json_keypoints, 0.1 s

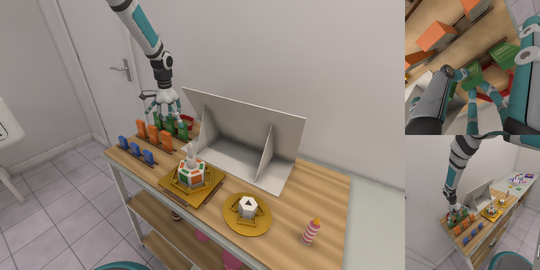R 663 60 98, 0 0 -100, 100 -10 0, 28, tips 0 -22 146, 112 -36 129, 13 17 147, -13 18 147, -112 -36 129. Base. Camera 107 -462 497, 71 44 -55, 52 -86 -2
{"arm": {"points": [663.5, 60.9, 217.7, 639.2, 62.8, 97.7, 687.2, 58.2, 97.6], "thumb": [0.0, -22.1, 146.5], "index": [112.4, -36.4, 129.5], "middle": [12.8, 17.1, 147.0], "ring": [-13.4, 18.5, 146.8], "little": [-112.4, -36.4, 129.5]}, "base": [0.0, 0.0, 0.000]}

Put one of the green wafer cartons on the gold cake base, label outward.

{"arm": {"points": [662.5, 60.5, 213.6, 643.3, 61.9, 93.6, 681.5, 58.2, 93.6], "thumb": [0.0, -17.1, 146.5], "index": [112.5, -36.4, 128.9], "middle": [8.8, 12.1, 147.0], "ring": [-10.4, 14.5, 146.8], "little": [-112.5, -36.4, 128.9]}}
